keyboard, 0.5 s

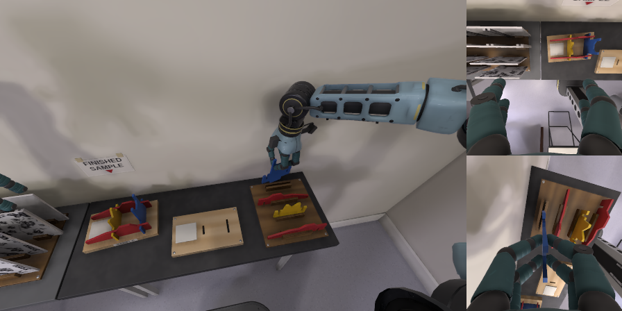R 146 462 385, 0 100 0, 41 0 -91, 0, tips 19 -7 130, 19 8 130, -19 8 130, -19 -7 130. L -472 315 171, 0 100 0, 99 0 17, 112, tips 19 66 131, 19 -66 131, -19 -66 131, -19 66 131. Base. Head -10 48. Camera 631, 0 74 67, 100 0 0

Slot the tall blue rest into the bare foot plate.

R> a47 r12 s38 q21
